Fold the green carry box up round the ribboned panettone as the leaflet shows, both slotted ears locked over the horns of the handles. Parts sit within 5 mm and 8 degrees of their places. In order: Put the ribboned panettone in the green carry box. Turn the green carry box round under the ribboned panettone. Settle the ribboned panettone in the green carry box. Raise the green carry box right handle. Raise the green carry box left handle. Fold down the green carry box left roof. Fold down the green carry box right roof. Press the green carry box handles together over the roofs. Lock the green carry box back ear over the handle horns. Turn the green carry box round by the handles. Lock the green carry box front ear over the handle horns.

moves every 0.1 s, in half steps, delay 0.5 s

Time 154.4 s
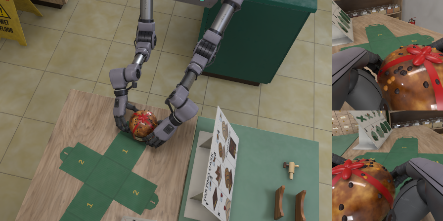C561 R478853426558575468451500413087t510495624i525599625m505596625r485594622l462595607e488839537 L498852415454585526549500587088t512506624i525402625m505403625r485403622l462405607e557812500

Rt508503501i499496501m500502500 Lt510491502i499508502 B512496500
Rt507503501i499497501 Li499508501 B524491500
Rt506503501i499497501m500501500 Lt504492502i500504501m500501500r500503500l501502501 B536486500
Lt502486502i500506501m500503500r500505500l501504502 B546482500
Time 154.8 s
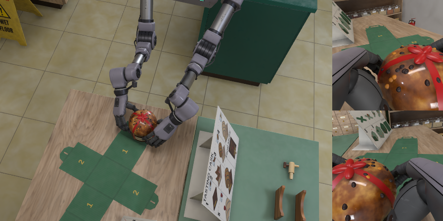C561 R478852426558575468451500413084t509497624i525600625m505592625r485592622l463592608e488839537 L498851415454585525549500587088t513505624i525401625m505403625r485403622l462405607e557812500

Rt507504502i499497501 L486496500t502480502i499509501m500505500 B554479500
Rt508505502i499496501 Lt504480502i499511501 B557477500
Rt508508502i499494501m500499500 Lt507484502 B559477501
Rt507513502i498491501m500498500 Lt508489502i499509502m500499500 B560477501
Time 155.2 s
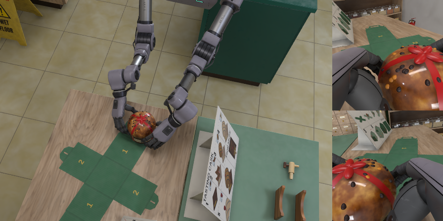C561 R475852423558575468451500413087t510495624i525600625m505595625r485592622l463591608e486839533 L496852411454585526549500587088t514506624i525402626m505403625r485403622l462405607e555812496

Rt507520502i498487502m500496500 Lt509493501i499507501 B557478500
Ri498487502 Lt509496501i499506501m500498500 B551480500
Rt507515502i498489502m500499500 Lt509497501i498506501m500498500 B543483500
Rt508510502i498491502m500501500 Lt507498501i498505501m500498500 B534487500
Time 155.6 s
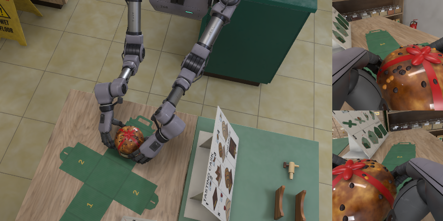C561 R462852402558575467451500413089t511494624i525600625m505596625r485592622l463591608e472839513 L482851391454585526549500587083t509502624i525400625m505407625r485408622l463409608e541812477

Rt508507502i498492502m500502500 Lt506498501i499504501 B522491500
Rt508504501i498494501m500503500 Lt505498501m500499500 B510496500
Ri498494501 Lt506497501i499504501
Rt508509502i498493501m500501500 Lt508494501i499506501
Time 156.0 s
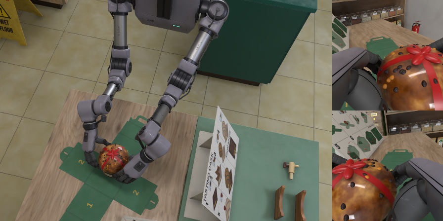C561 R447851380558575467451500413085t511496624i525601625m505592625r485592622l463591608e458839492 L467851369454585526549500587085t511503624i525400625m505406625r485408622l463409608e526812455

Rt507511502i498493501m500499500 Lt508490502i499507501m500501500
Ri498494501 Li498507501
Rt508510502i498494501 Lt508492502i498505501
Rt507507502i498495501m500501500 Lt507495501i498504501
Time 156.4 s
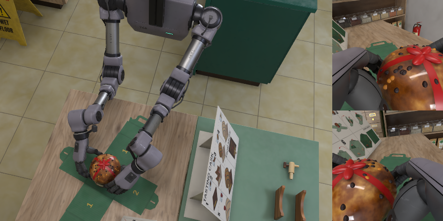C561 R440851371558575468452500413088t511494624i525600625m505594625r485592622l463591608e451839482 L460851359454585526549500587087t511505624i525400625m505405625r485408622l463409608e520812446

Rt506506502i499496501 Lt507496501i499504501m500499500
Rt506505502i499496501 Lt506496501i499504501
Rt506507502i499495501 Lt506497501i499503501
Rt507512502i499493501m500499500 Li499503501
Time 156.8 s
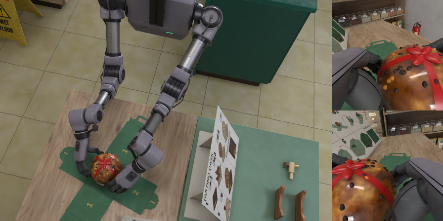C561 R441852372558575468452500413088t511494624i525600625m505594625r485592622l463591608e451839483 L461851361454585526549500587086t511504624i525401625m505405625r485408622l463409608e520812446

R507512495t507517502i498490501m500498500 L490514501t506496501i499503501
R507528491t507518502i498490502 L490530499t507494502i499505501
R507534491t507514502i498491502 L490534501t508493502i499506501m500501500
R505526493t507509502i498492502m500501500 L488528502i498506501
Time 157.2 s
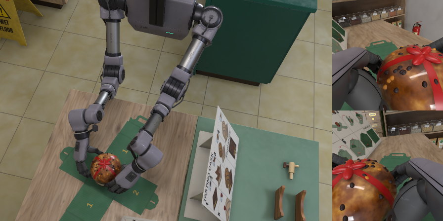C561 R441852372558575468452500413089t511493624i525600625m505595625r485592622l463591608e451839483 L461851361454585526549500587087t511505624i525401625m505405625r485408622l463409608e520812446

R505520493t508506502i498493501 L488522504t509490502i498509501m500502500
R507514495t507505501i498494501m500502500 L488516504t509489502i498509501
R509508495i498495501 L490510503i498508501
Rt508509502i498494501 Lt509491502i498506501
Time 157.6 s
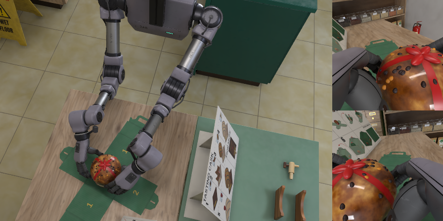C561 R441855371558575468452500413087t511495624i525600625m505594625r485592622l463591608e451839483 L461855360454585526549500587088t511505624i525400625m505404625r485408622l463409608e520811445

R508500497t508508502i498495501 Lt508493501i498505501m500499500
Rt507506502i499495501 L489500506t507495501i498504501m500498500
Rt506505502i499496501 Lt506496501i499504501
Rt505504502i499497501 L490498503t505497501i499503501
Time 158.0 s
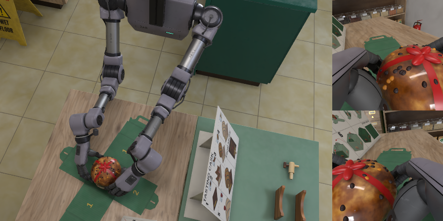C561 R441860371558575468452500413089t511493624i525600625m505595625r485592622l463591608e451840484 L461860360454585526549500587086t511505624i525401625m505406625r485408622l463409608e521809444

R496500503t502502500i500499500 L502498498t502498500i500501500m500501500
R482500513t500501500i500501500 L517498490t500499500i500500499m500501500
R468500517500500502500t500500499m500501500r500501500l500501500 L535498489500500500500t500501500i500499500m500501500r500499500l500499500
R458500518501496504500t500498500i500502500m500503500r500503500l499503499 L550494493498502498500i500498500m500498500r500497500l500498499
R459500512501488506500t502499500i500499500m500504500r499507500l499505498 L556490512498506498500t501501501i500500501m500495500r499493500l499496499
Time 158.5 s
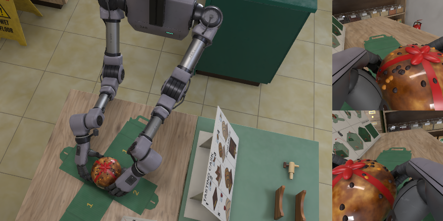C561 R441860371558575468452500412090t511493623i525600625m505595625r485592622l463591608e451840484 L461860360454585526549500587088t512505624i525400625m505405625r485408622l463409608e521809444

R459500508499480508500t502501501r499507500l499505498 L561482534498508498500t502500501l499494498
R462500501499476510500t502502501 L566482549498510498500i500502501
R464502501500474512500t502501501 L565482558496510499500t502499500
R471504496500470514500i500499500 L554490565496512499500i500501500
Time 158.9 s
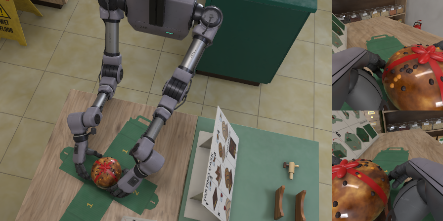C561 R437860373558575468452500413089t512494623i525601625m505595625r485592622l463592608e448841485 L464860358454585526549500587087t512505624i525400624m505405625r485408622l463408608e523810443

R475506491500468516500 L541498573498514498500
R482506486500468516500t500501500 L526510573497514496500
R490508485500466516500 L516522570495516497500
R502512486500468516500 L504536560495516497500
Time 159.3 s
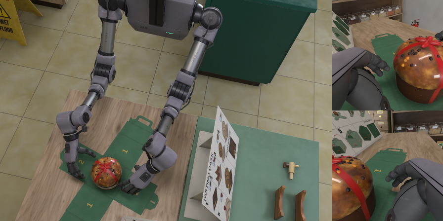C561 R429861375557578475463497407091t513493624i525600625m505599625r485599622l461597606e439839485 L477857364456586526553502585091t513506625i525400625m505401625r485401622l462404606e529824450

R510514484500470516500 L495544547498514498500
R514516488502476512500 L490544532498510498500
R513514494501486506500 L490532516498506498500
R510516499 L491524507
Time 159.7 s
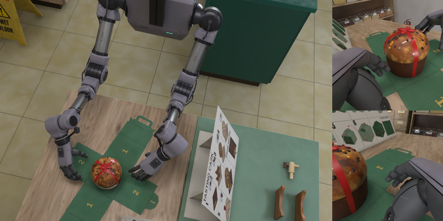C561 R423862374553584488486494401090t515494625i525599625m505599625r485600622l461597606e431832478 L487856379460588526560504580090t515506624i525401626m505400625r485401622l462404607e533837462

R508516501500498502500 L492520501
R504512501 L494512499
hold
hold
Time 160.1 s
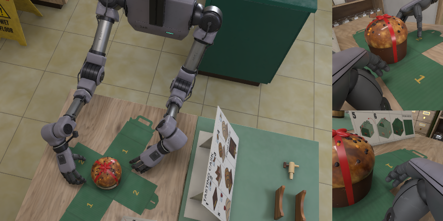C561 R424865371545589500509495401089t515495625i525599625m505599625r485600622l461597606e430821470 L487864389464590526567505574090t515506624i525401625m505400625r485401622l462404607e532843470

Lr500497500
hold
R507504505 L496506501r500497500
R511504507 L492504497r500496500
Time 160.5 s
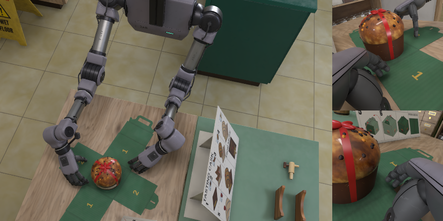C561 R426868371544590501512495401089t515495625i525599625m505599625r485599622l461597606e430821469 L485868390465590526568506573090t515506624i525401625m505400625r485402622l462404607e531843472

R513504508 L490504497
R513504506 L490504497
R509504509 L492504503
R504504512r500498500 L495504509
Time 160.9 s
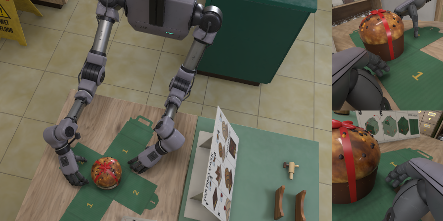C561 R426868371544590500512494401089t515495625i525599625m505599625r485599622l461597606e431821469 L485868390465590525568507573090t515506624i525401625m505400625r485402622l462404607e531843472

R500504516 L498504514
R500504516r500496501 L498504514r500501500
R500504512 L498504512r500503501
Lr500504501
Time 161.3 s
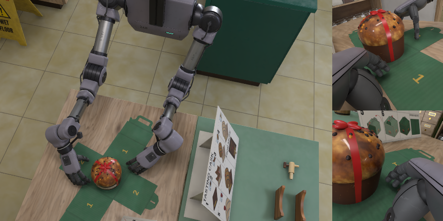C561 R428868372544590500512494401089t515495625i525599625m505599625r484601621l461597606e432823471 L483868389465590525568506573090t515506624i525401625m505400625r484399622l462404606e530842471

Rr500495501 Lr501505501
Lr501506501
L501504504r501507501
Rr500495501 B495500499
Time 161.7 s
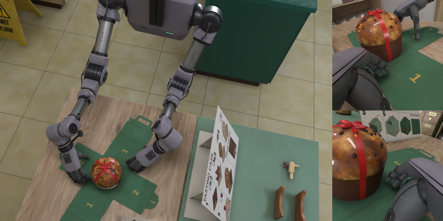C561 R428868374544590500512494401089t515495625i525599625m505599625r484602621l461597606e432826473 L483868391465590525568506573090t515506624i525401625m505400625r484396621l462404606e529843472

Lr501506501 B486499497
B474497494
B462496491
B452495489
Rr500495501 B444494488
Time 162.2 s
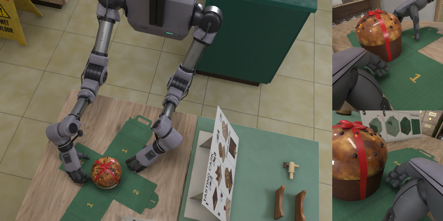C561 R428868374544590500512494401089t515495625i525599625m505599625r484601621l461597606e432827473 L483868391465590525568506573090t515506624i525401625m505400625r484398621l462404606e529843473

Lr500502501 B439494487
B435494486
B435494485
Lr500502501 B436494485
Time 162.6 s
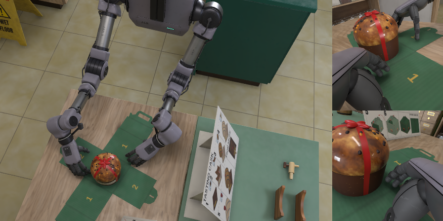C561 R427868385544590499510494401089t515495625i525599625m505599625r484600622l461597606e433827484 L482867400465590526569506572090t515506624i525401625m505400625r485402622l462404606e529843482

B439494486
B445495488
B453495490
B464496492
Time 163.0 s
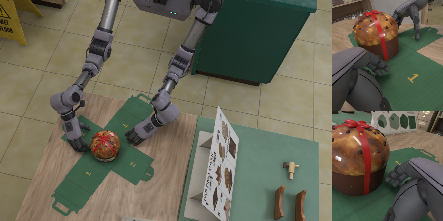C561 R425868414544590498506494400089t515495625i525599625m505599625r484600622l461597606e434827513 L480867428466590527572506569090t515506624i525401625m505400625r485401622l462404606e531843507

Rr501494501 B474497494
B486499496
Rr501493501
hold
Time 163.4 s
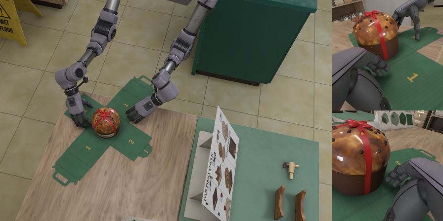C561 R423868444543590496502494400089t515495625i525599625m505599625r484601622l461597606e437827542 L479868455467590528575507566090t515506624i525401625m505400625r484400622l462404606e533843533

hold
Lr500501500
hold
Rr500497500
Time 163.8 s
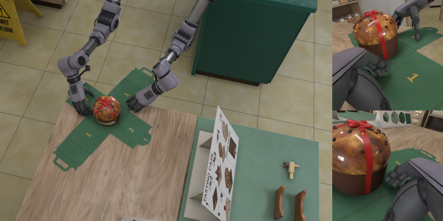C561 R423868458543590495500494400089t515495625i525599625m505599625r484601622l461597606e439827556 L480868468468590529576507565090t515506624i525401625m505400625r484400622l462404606e535843544

Lr500500499
Lr500499500
Rr500497501
Rr500497501
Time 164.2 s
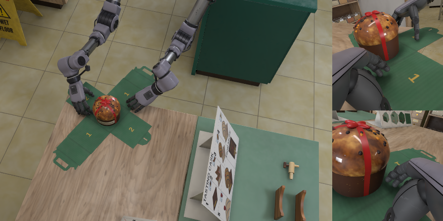C561 R423868458543590495500494400089t515495625i525599625m505599625r485597622l461597606e439827555 L479868468468590529576507564090t515506624i525401625m505400625r485402622l462404606e535843544

R503502506500500500500 L504502499500500500500
R506502513500496500500 L509502493
R509502523502494500500r500497501 L514500486
R512502529502494500500 L520500481
R517502536502492500500r500498500 L523500477
R520502540502490498500r500498500 L523500475
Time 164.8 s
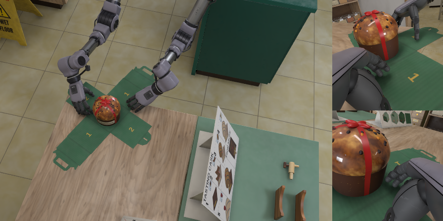C561 R423868458543590495500494400089t515495625i525599625m505599625r485599622l461597606e439827556 L479868468468590529576506564090t515506624i525401625m505400625r485401622l462404606e535843544

R524502543502490498500 L524500468
R529502546500488498500 L522500467
R533502548500488500500 L522500467
R537504547502488500500r500499500 L518502469r500499500
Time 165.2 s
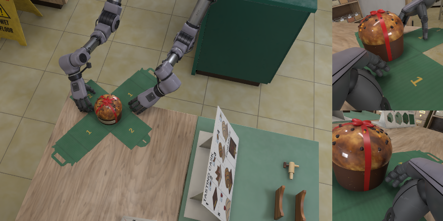C561 R425868463543590496504494400089t515495625i525599625m505599625r485599622l461597606e440831559 L483868464468590529576507564090t515506624i525401625m505400625r485401622l462404606e537843541

R541504547502486498500 L516500468
R545504546502486498500r500498501 L512500468
R549504546502486500500 L510500468
R551504543504488499500 L506500473
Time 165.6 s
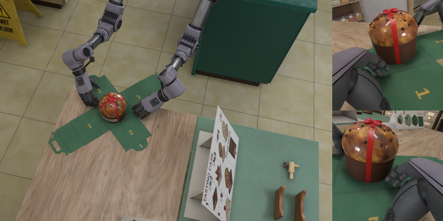C561 R430868472543590499512493401089t515495625i525599625m505599625r485599622l461597606e442838566 L487868458468590529576506564090t515506624i525401625m505400625r485401622l462404606e542841535

R550504539504488497500 L505500477
R549504535502488498500 L501500480
R547504530502488498500 L499502482
R546506526504488497500r500498500 L500500486
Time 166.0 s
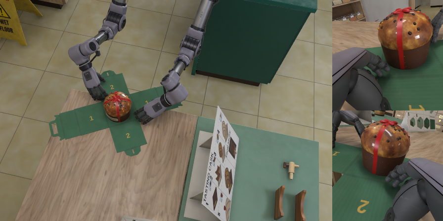C561 R439868482543590503520493402089t515495625i525599625m505599625r484600622l461597606e446844573 L490868451468590529576506564090t515506624i525401625m505400625r485401622l462404606e545838529

R537502521504490499500 L500500488
R531502518502492500500 L497500490
R521500509 L497500494r500499499
R511500505r500501500 L498502498
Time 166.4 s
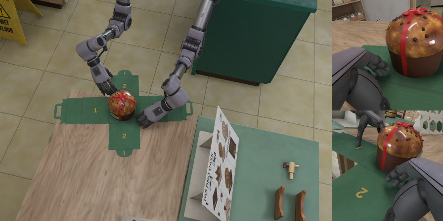C561 R449868490542590506528493404089t515495625i525599625m505599625r485599622l461597606e454848578 L490867446468590529576506564090t515506624i525401625m505400625r485401622l462404606e545834524

hold
Rr500501500 Lr500499500
Rr500501500
Lr500498500
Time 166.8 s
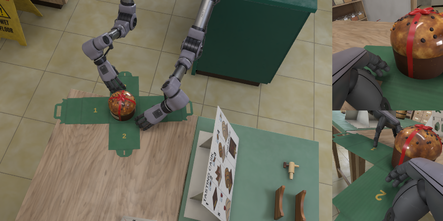C561 R456868494542590509534494406089t515495625i525599625m505599625r485597622l461597606e461850580 L490867443468590529576506564090t515506624i525401625m505400625r485401622l462404606e545831521

Rr500502500
R500500498 L500500500502500500500
L500500498504502499500r500498500
R501502496 L499500496
L499500496
R500500498
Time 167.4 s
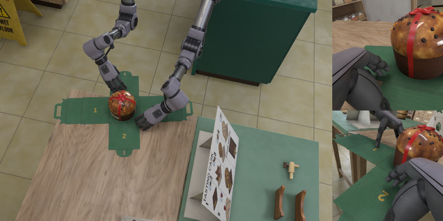C561 R457868494542590510534494406089t515495625i525599625m505599625r485598622l461597606e462850580 L490868443468590529576506564090t515506624i525401625m505400625r485401621l462404606e545831521

Lr500498500
Rr500502499 Lr500498500
hold
hold
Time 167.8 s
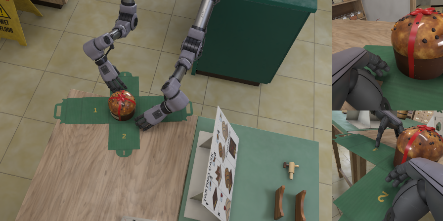C561 R457868494542590510534494406089t515495625i525599625m505599625r485599622l461597606e462850580 L490867442468590531577505564090t515506624i525401625m505400625r485401622l462404606e545830520

hold
R496490501 L496496499
R488482504500500502500 L494492497
R465484507499500504500r500499500 L481492495
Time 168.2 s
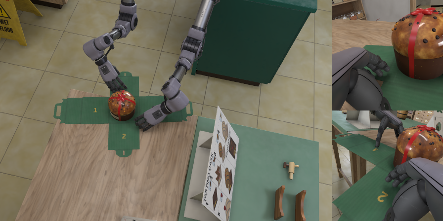C561 R457868494542590510534494406089t515495625i525599625m505599625r484600622l461597606e462850579 L490867442468590531577505564090t515506624i525401625m505400625r485401622l462404606e545830520

R439492513497500506500 L471496492r500501500
R422496519497500508500r500499501 L462498489
R416498520497500508500 L460498487
R424502517497500508500 L464500489
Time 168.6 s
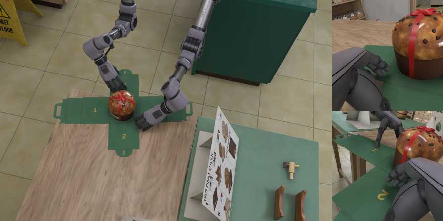C561 R457867494542590510534494406089t515495625i525599625m505599625r484601621l461597606e461850579 L490867442468590531577505564090t515506624i525401625m505400625r484400622l462404606e545829520

R435508515497500506500 L468502490
R461518512499500504500 L481504495
R487528506 L492506497
R502534502 L500510498
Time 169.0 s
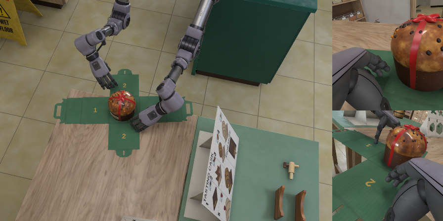C561 R443865497537592508534494406089t515495625i525599625m505599625r484600622l461597606e451850582 L484866440468590531577505564090t515506624i525401625m505400625r484400622l462404606e541825517

R506532499 L502510500
R504520499
R502508502
hold
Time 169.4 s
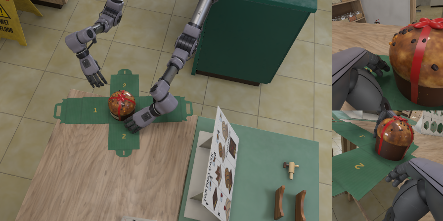C561 R431868500533594507535494406089t515495625i525599625m505599625r484600622l461597606e440849586 L478867439468590531577505564090t515506624i525401625m505400625r484400622l462404606e537819515

hold
R508500501 L502508502
R516500502
R521500503
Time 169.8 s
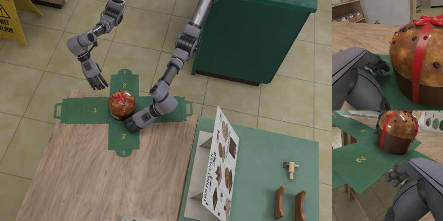C561 R432873500533594507535494406089t515495625i525599625m505599625r484600622l461597606e441850587 L478867438468590530577506564090t515506624i525401625m505400625r485401622l462404606e537819514

R521500507
R523500509
R528502512i500500501 L503508504504502497500
R532502514 L505508503504504497500
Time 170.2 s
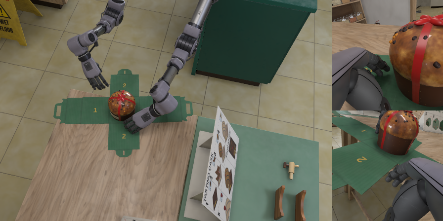C561 R433873500533594507535494406089t515495625i525599625m505599625r484600622l461597606e442850588 L478867438468590530577506564090t515506624i525401625m505400625r485401622l462404606e537819514

R534500513500500500500
R536500513 L505508503502502500500
R536502513 L505508503502504500500
R536502511 Lr500502501
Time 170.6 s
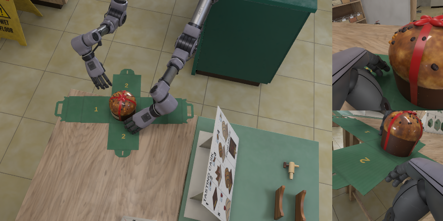C561 R438873501533594507535494406089t515495625i525599625m505599625r484600622l461597606e446852589 L478867438468590530577506564090t515506624i525401625m505400625r484400621l462404606e537819514

R531502508i500501499 L504506501504502497500
R525500507 L505506503504502497500r500503501
R521500505
hold
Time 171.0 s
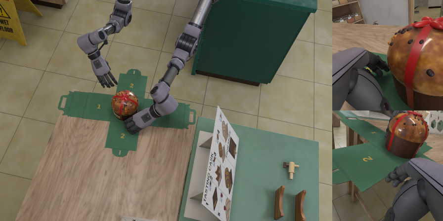C561 R445873504533594506534494406089t515495625i525599626m505599625r484600622l461597606e453854591 L478868438468590530578507562090t515506624i525401625m505400625r484399621l462404606e537818513

Lr500503501
Ri500502500 L503508504r500504501
hold
R500498502t500501500i500498500m500498500r500499500l500499501 L505506503t500498500i500502500m500502500r500503500l500501500
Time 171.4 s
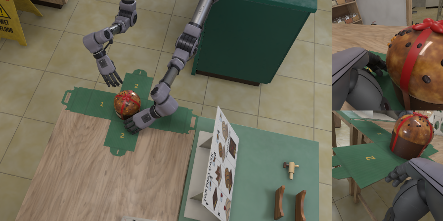C561 R451873505533594506534494406089t515495625i525598625m505599625r484600622l461597606e460855591 L478867438469590531580507560090t515506624i525401625m505400625r484399622l462404606e537816512

R494482503t500503501i500498500m500499500r500497500 L508500503t500496501m500501500r500504500
R488466502t500514502i499492501m500496500 L514490500t501486502i500507501m500504500
R487456496500502500500t501526501i499487502m500493500 L520482495t501476501i499512501m500507500
R488454488500504498500t500496499i500501500m500499500l500502499 L523476495502498500500t501477500i499511501m500507500
R490462473501510492500t500488498m500502500l500499500 L526478496502490500500t500512498i501494499m500498500
